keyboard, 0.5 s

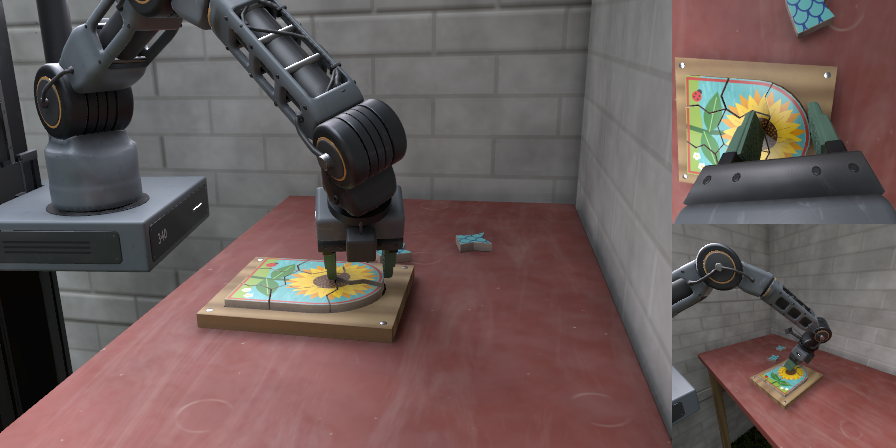R 20 269 738, 0 85 53, 100 0 0, 56. Camera 1176, -1 29 96, 100 3 0

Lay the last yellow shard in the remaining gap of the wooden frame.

> z15
